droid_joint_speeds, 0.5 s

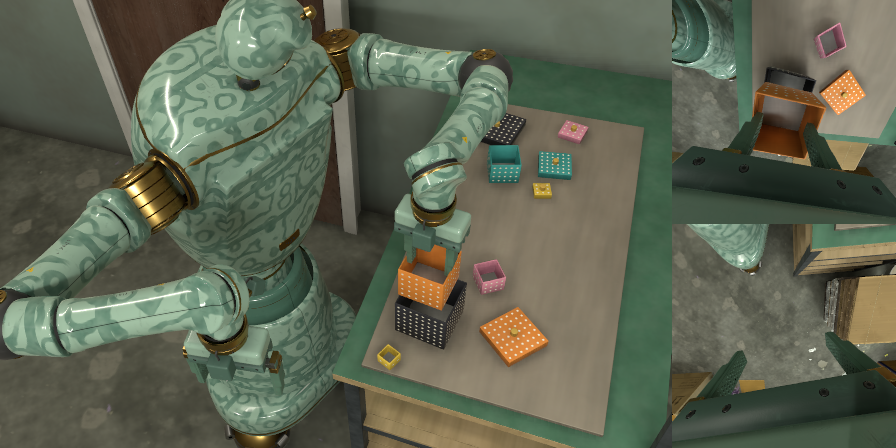R joints 141 74 -112 123 -114 118 -112, 419 -340 191, 0 0 -100, 87 50 0, 110. L joints 116 14 -86 90 141 -118 41, 505 17 196, 0 -1 -100, 97 25 0, 57. Torso joints 207. Camera 927 -596 1121, -48 46 -74, 74 67 -7

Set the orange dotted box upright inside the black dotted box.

[0.00, 0.00, 0.00, 0.00, 0.00, 0.00, 0.00, 0.00, -0.04, 0.00, -0.01, 0.00, -0.05, 0.02, -0.01, 0.44, 0.000]
